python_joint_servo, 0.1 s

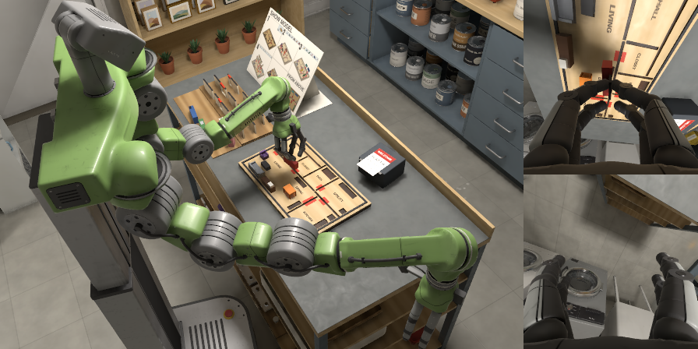R joints 26 53 33 25 125 142 58, 624 -466 298, 0 0 -100, 76 64 0, 126, tips 18 -74 147, 18 74 147, -18 74 147, -18 -74 147. L joints 18 -15 64 60 64 -135 -116, 498 271 136, 11 -21 -97, 88 47 0, 0, tips 18 6 146, 18 -9 146, -18 -13 146, -18 13 146. Torso joints 795. Base. Camera 244 -926 1353, 8 68 -73, 97 -21 -10
right.servo_j([0.461, 0.917, 0.569, 0.435, 2.178, 2.478, 1.015])
right.gripper.move(0.126)
right.move_thumb(0.018, -0.074, 0.147)
right.move_index(0.018, 0.074, 0.147)
right.move_middle(-0.018, 0.074, 0.147)
right.move_ring(-0.018, -0.074, 0.147)
left.servo_j([0.318, -0.264, 1.113, 1.055, 1.123, -2.348, -2.018])
left.gripper.move(0.000)
left.move_thumb(0.018, 0.006, 0.146)
left.move_index(0.018, -0.009, 0.146)
left.move_middle(-0.018, -0.013, 0.146)
left.move_ring(-0.018, 0.013, 0.146)
torso.move(0.795)
base.move(0.000, 0.000, 0.000)

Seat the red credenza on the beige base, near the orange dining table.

right.servo_j([0.461, 0.914, 0.573, 0.435, 2.177, 2.481, 1.012])
left.servo_j([0.252, -0.183, 1.003, 1.027, 1.078, -2.271, -2.137])
left.move_thumb(0.018, -0.002, 0.143)
left.move_index(0.018, 0.003, 0.141)
